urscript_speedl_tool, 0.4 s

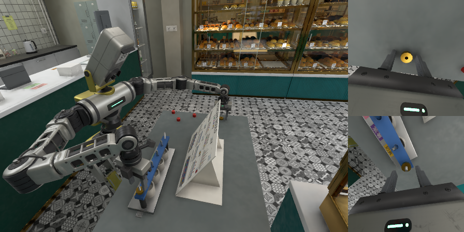R -160 528 410, 0 100 0, 88 0 -48, 49. L 296 665 1034, 0 100 0, -96 0 27, 52. Base. Camera 1529, -3 52 85, 100 6 0

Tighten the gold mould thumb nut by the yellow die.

speedl(in_tool([0.000, 0.000, 0.000, 0.00, 0.00, 0.00]), a=5) # right
rq_move(141) # right
speedl(in_tool([0.000, 0.000, 0.001, 0.02, 0.00, 0.00]), a=5) # left
rq_move(221) # left
set_base([0.000, 0.000, 0.000])
